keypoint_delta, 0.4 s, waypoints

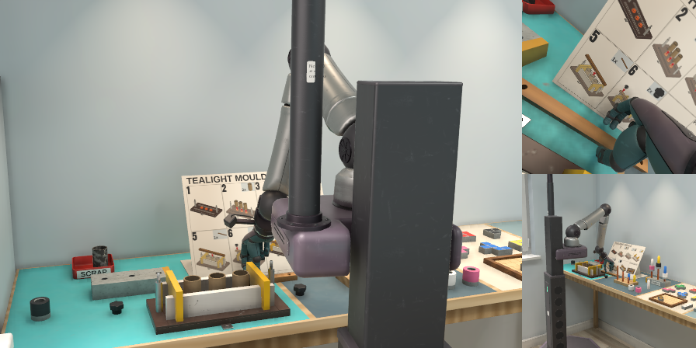R -19 529 1410, 0 100 0, -33 0 94, 37, tips 15 21 124, 24 73 125, 6 73 125, -10 40 66, -21 39 60. Base. Camera 565, 0 19 98, 100 -1 0

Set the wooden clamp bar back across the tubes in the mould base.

R499522502501500506503500497t500500500i500500500m500499500r500500500l500500500 B500500500
